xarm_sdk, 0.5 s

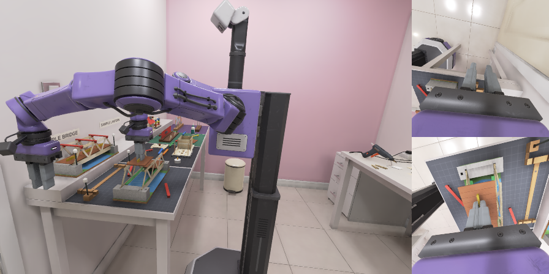R 408 140 156, -1 -1 -100, 100 5 -1, 3. L 560 420 162, 0 0 -100, 100 5 0, 21. Base. Camera 47 855 449, 13 -96 -25, -99 -14 5
right.set_servo_cartesian([408.5, 139.7, 155.5, -179.3, 0.5, 92.8])
right.set_gripper_position(28)
left.set_servo_cartesian([559.7, 420.4, 161.6, 179.9, 0.0, 92.7])
left.set_gripper_position(191)
base.move(0.0, 0.0, 0.0)

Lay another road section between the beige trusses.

right.set_servo_cartesian([418.6, 163.7, 142.3, -179.9, 0.1, 92.8])
right.set_gripper_position(1)
left.set_servo_cartesian([559.6, 419.9, 161.9, 180.0, 0.0, 92.7])
